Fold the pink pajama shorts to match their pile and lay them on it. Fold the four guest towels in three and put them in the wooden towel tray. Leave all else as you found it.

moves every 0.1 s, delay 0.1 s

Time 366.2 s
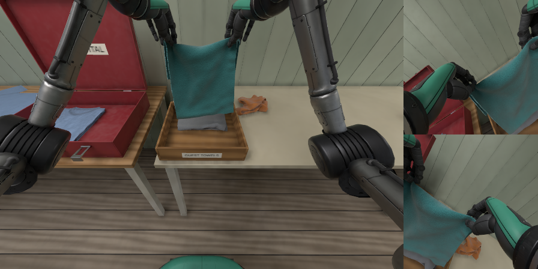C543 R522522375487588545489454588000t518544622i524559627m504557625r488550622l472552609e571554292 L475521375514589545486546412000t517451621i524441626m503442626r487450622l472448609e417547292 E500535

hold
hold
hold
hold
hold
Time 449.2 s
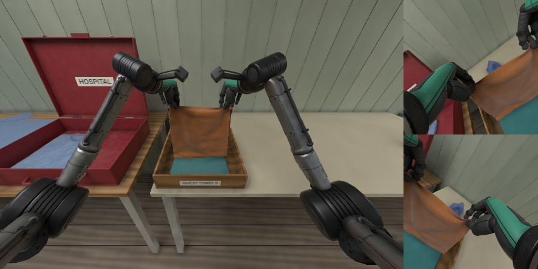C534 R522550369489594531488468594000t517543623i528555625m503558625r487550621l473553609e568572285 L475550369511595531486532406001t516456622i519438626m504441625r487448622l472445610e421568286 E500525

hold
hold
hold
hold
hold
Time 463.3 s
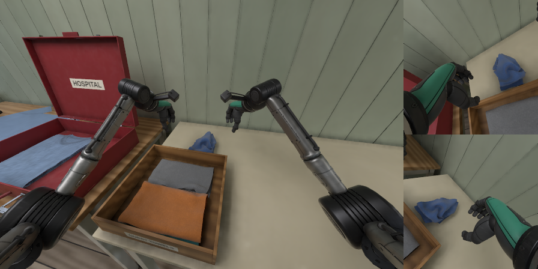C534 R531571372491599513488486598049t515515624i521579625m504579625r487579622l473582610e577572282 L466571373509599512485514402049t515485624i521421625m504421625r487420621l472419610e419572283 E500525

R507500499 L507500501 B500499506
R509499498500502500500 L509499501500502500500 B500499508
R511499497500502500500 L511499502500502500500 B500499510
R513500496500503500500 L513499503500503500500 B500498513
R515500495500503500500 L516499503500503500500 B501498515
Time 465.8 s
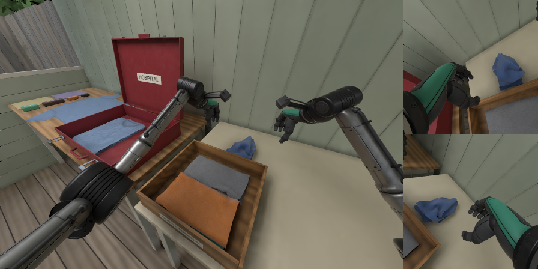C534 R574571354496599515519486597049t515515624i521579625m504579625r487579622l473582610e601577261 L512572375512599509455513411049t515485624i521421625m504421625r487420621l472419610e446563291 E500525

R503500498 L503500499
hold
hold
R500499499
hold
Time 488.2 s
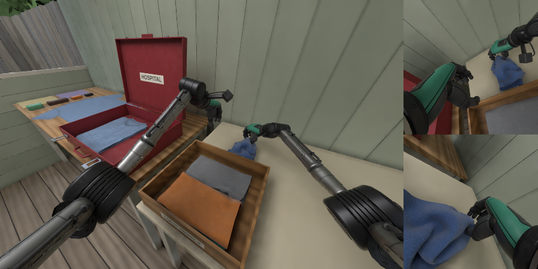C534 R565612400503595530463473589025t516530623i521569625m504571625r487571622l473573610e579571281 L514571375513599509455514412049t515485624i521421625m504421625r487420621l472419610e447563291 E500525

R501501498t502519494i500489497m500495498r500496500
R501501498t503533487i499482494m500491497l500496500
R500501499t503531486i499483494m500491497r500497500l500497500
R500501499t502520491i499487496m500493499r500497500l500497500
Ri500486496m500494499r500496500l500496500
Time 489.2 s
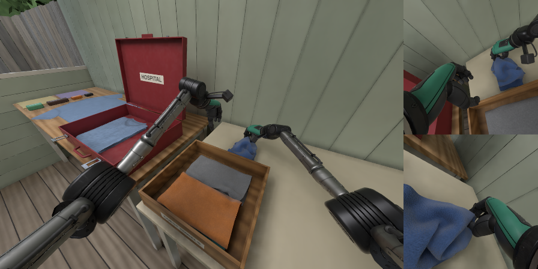C534 R566613399503595530463473589000t518547619i523561624m504561624r487559622l472561610e580572280 L514571375513599509455514412049t515485624i521421625m504421625r487420621l472419610e447563291 E500525

Rt502522488i498481492l500498500
Ri499479492m500491497r500498500l500498500
hold
Rt502522487
Rt502523487m501491496r500499500l500499500
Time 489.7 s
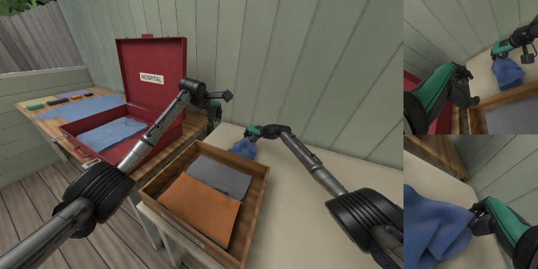C534 R566613399503595530463473589000t518548620i525560625m504559624r487555622l472557610e580572280 L514571375513599509455514412049t515485624i521421625m504421625r487420621l472419610e447563291 E500525

hold
Rr500499500
Ri495479492l501499500
Rt501523487
Rt502524487i495479491m501491496r500499500
Ri496478490m501490496l500499500
Rt503524486r500499500
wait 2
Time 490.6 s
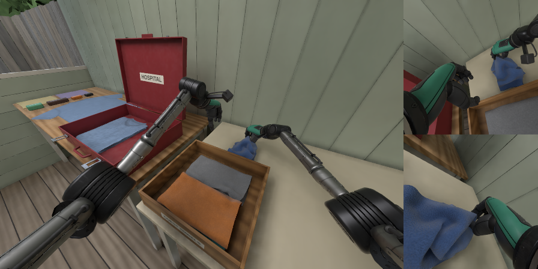C534 R566613399503595530463473589000t514548620i516561625m502559624r487554622l473556610e580572280 L514571375513599509455514412049t515485624i521421625m504421625r487420621l472419610e447563291 E500525

R500492498
R501484497501501502500
R502475496502501503500
R502470495502501504500
R502467494502502504500e515496494
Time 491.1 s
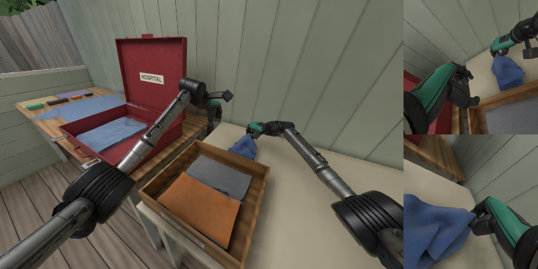C534 R566605398500595532465470589000t514548620i518561626m503559624r487554622l473556610e583572279 L514571375513599509455514412049t515485624i521421625m504421625r487420621l472419610e447563291 E500525

R502467493502502504500
R502467492503502504500
R502467491503502503500
R503468491503503503500
R503468491503502504500
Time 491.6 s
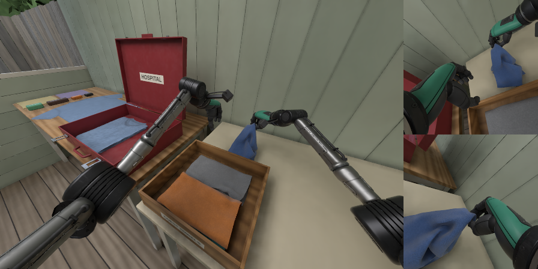C534 R567588394496593537471464588000t514548620i518561626m503559624r487554622l473556610e590571276 L514571375513599509455514412049t515485624i521421625m504421625r487420621l472419610e447563291 E500525

R504468490504502504500
R504468490504502504500
R504468490503503504500
R504468491503502504500
R504468491504502503500
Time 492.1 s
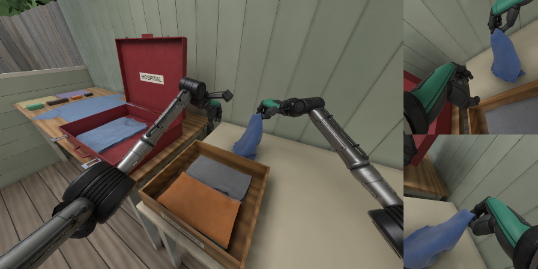C534 R569571390492590543478456587000t514548620i518561626m503559624r487554622l473556610e595570272 L514571375513599509455514412049t515485624i521421625m504421625r487420621l472419610e447563291 E500525

R504468491504502503500
R504468491504503502500
R504467492504502501500
R503468492505502501500
R504468491505502501500
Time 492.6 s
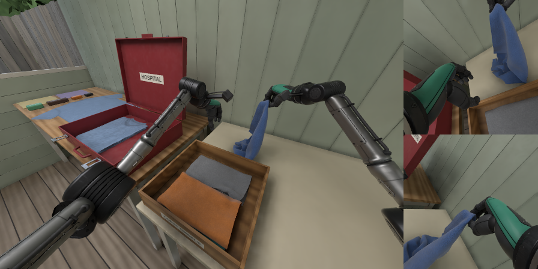C534 R571554386490586550483449584000t514548620i518561626m503559624r487554622l473556610e598568271 L514571375513599509455514412049t515485624i521421625m504421625r487420621l472419610e447563291 E500525

R504468491505503501500
R504467492505503501500
R504468492505502501500
R504469492505502501500
R504475494504502501500
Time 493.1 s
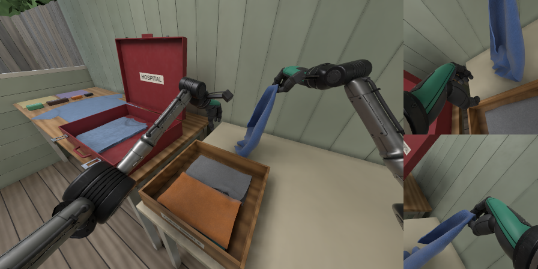C534 R573538382491581558487441580000t514548620i518561626m503559625r487554622l473556610e601564271 L514571375513599509455514412049t515485624i521421625m504421625r487420621l472419610e447563291 E500525

R503482496
R501491498501501501500i502477491
hold
hold
Rm501489495r500499500l500499500
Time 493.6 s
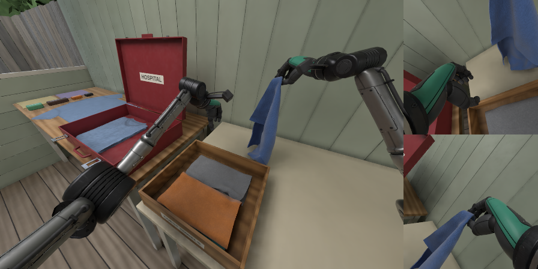C534 R574531381492579561490439578000t518548620i526559626m504559625r487554622l473556610e601563271 L514571375513599509455514412049t515485624i521421625m504421625r487420621l472419610e447563291 E500525

Rt502525486
hold
hold
hold
hold
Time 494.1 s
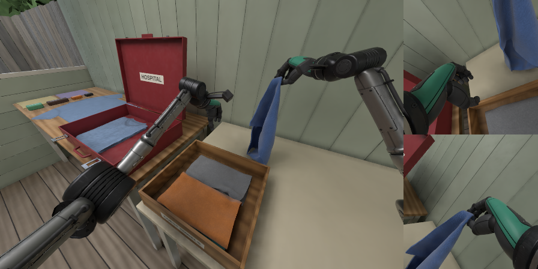C534 R574532381492579561490439578000t519548620i527559626m504560625r487553622l472555610e601563271 L514571375513599509455514412049t515485624i521421625m504421625r487420621l472419610e447563291 E500525

hold
Rm500488495
hold
hold
Ri493478490
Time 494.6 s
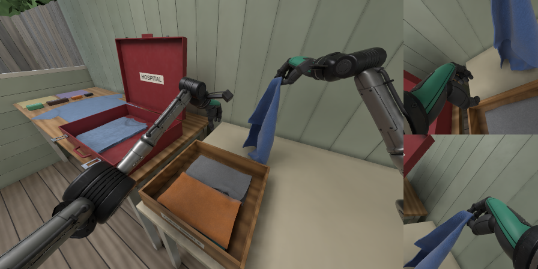C534 R574532381492579561490439578000t519548620i527559626m504559625r487553622l472555610e601563271 L514571375513599509455514412049t515485624i521421625m504421625r487420621l472419610e447563291 E500525

hold
Rr500499500
Rt502525485
hold
hold
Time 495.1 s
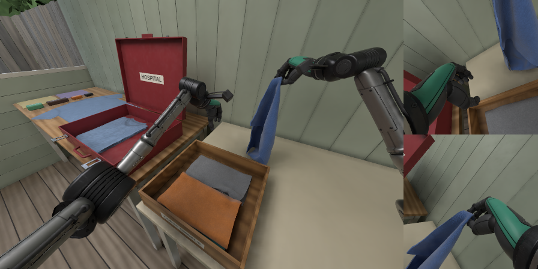C534 R574532381492579561490439578000t518548620i526559626m504559625r487552622l472555610e601563271 L514571375513599509455514412049t515485624i521421625m504421625r487420621l472419610e447563291 E500525

hold
hold
hold
hold
hold
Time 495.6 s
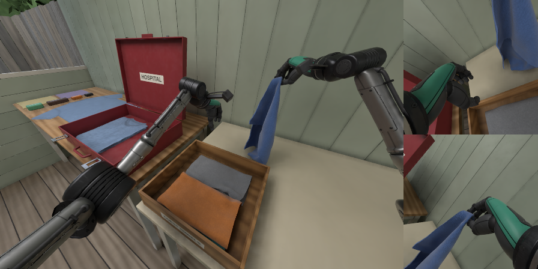C534 R574532381492579561490439578000t518548620i526559626m504559625r487552622l472555610e601563271 L514571375513599509455514412049t515485624i521421625m504421625r487420621l472419610e447563291 E500525

hold
hold
hold
hold
hold
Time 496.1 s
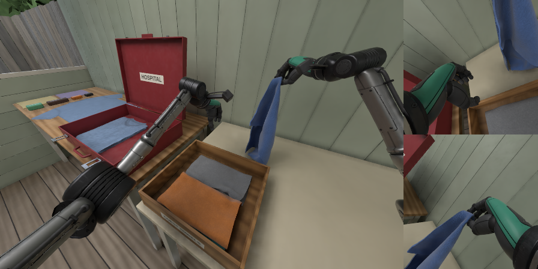C534 R574532381492579561490439578000t518548620i526559626m504559625r487552622l472555610e601563271 L514571375513599509455514412049t515485624i521421625m504421625r487420621l472419610e447563291 E500525

hold
hold
hold
hold
hold
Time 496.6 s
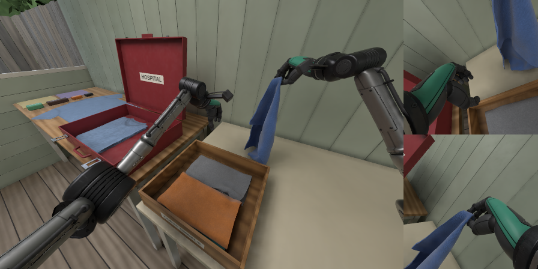C534 R574532381492579561490439578000t518548620i526559626m504559625r487552622l472555610e601563271 L514571375513599509455514412049t515485624i521421625m504421625r487420621l472419610e447563291 E500525

hold
hold
hold
hold
hold
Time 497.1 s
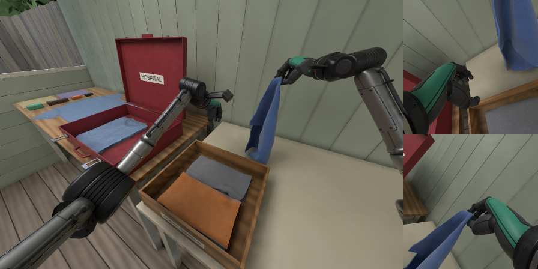C534 R574532381492579561490439578000t518548620i526559626m504559625r487552622l472555610e601563271 L514571375513599509455514412049t515485624i521421625m504421625r487420621l472419610e447563291 E500525

hold
hold
hold
hold
hold
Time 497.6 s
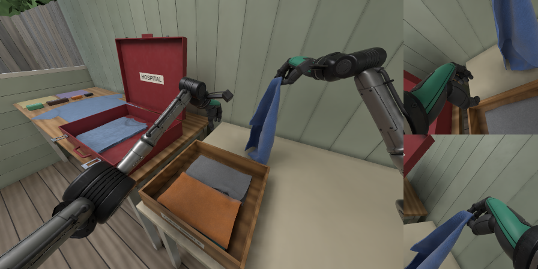C534 R574532381492579561490439578000t518548620i526559626m504559625r487552622l472555610e601563271 L514571375513599509455514412049t515485624i521421625m504421625r487420621l472419610e447563291 E500525

hold
hold
L502499500500498497500t500498500i500502500m500501500r500502500
L505498501499496494500t500494500i500505500m500505500r500505500l500503499
L509497501499494490500e500502499
L511496501499493488500i500505500m500505500r500505500l500504500e497502500
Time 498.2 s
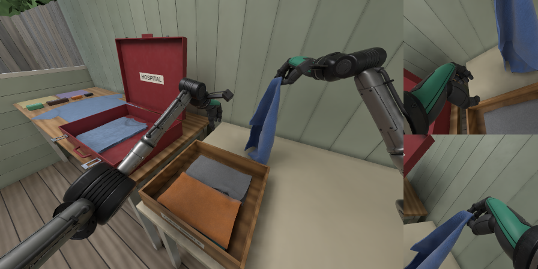C534 R574532381492579561490439578000t518548620i526559626m504559625r487552622l472555610e601563271 L515571375517598508458515411045t515483624i521423625m504422625r487422621l472420610e448564291 E500525

L512496501499492487500t499500500i500501500m501500500r500504500l500505500e497504499
L512497501498492487500t500490498i500505499m500502499e498504499
L512497502498492486500t500499500i500502500m500502500l500502500e497503499
L512497502498492486500t501493499i500504500e499505498
R500499499 L512497501499492487500t501484496i500509498m500505499e503507496
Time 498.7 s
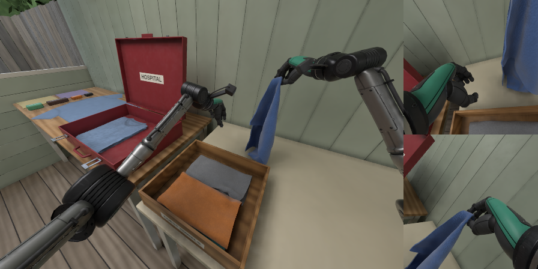C534 R574531381492579561490439578000t518548620i526559626m504559625r487552622l472555610e601563271 L522569376537592509475520405031t515475623i521430625m504427624r487428621l472426609e446565291 E500525

L512497501499492487500t500499500i500501500m500500501e502506497
L512496501499492487500t499507502i500496501m500500501e499504498
L512498501498492487500e501506498
L512497501498492486500t500506501e505508496
L513497501499492486500e504507497
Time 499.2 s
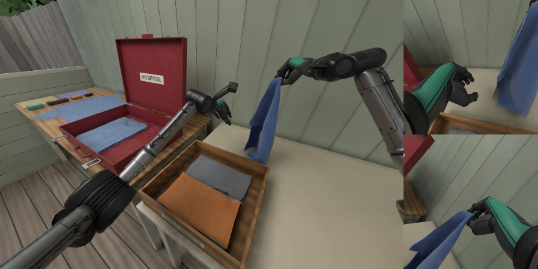C534 R574532381492579561490439578000t518548620i526559626m504559625r487552622l472555610e601563271 L530567377557581514494521402031t515476624i521430625m504429626r487428621l472426609e447568289 E500525

L513496501499492487500e502504498
L513498501499492487500e504505497
R500499500 L513497501499492487500e505505497
L513497500498492487500e503503498
L513498500498492487500e503502499
